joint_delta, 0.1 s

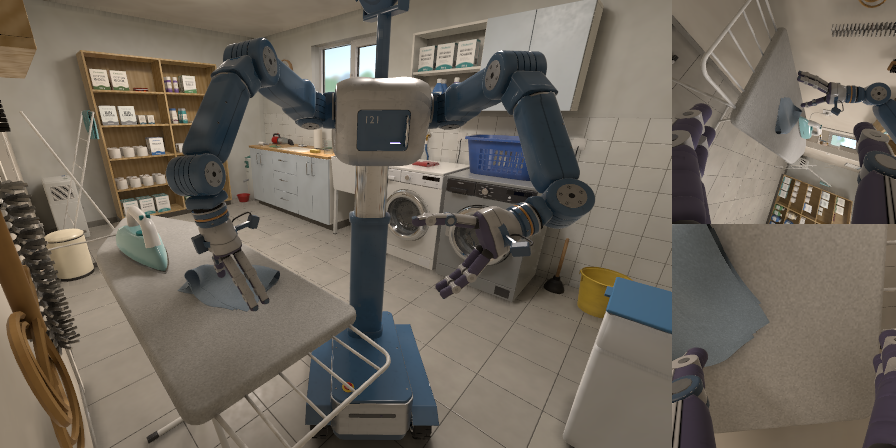R joints 114 19 67 0 -54 -59, 609 -339 963, -10 16 -98, 73 68 3, 126, tips 0 -81 143, 12 90 139, -12 89 139. L joints 109 3 68 74 -71 43, 651 37 1052, 5 -91 -40, 1 -40 92, 126, tips 0 76 146, 12 -74 147, -12 -74 147. Torso joints 838. Camera 1152 -136 1296, -94 -1 -34, -1 100 0

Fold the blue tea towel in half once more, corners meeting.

R492497495505502499500t500500500i500500500m500500500 L500500499500500501500t500500499i500501500m500500500
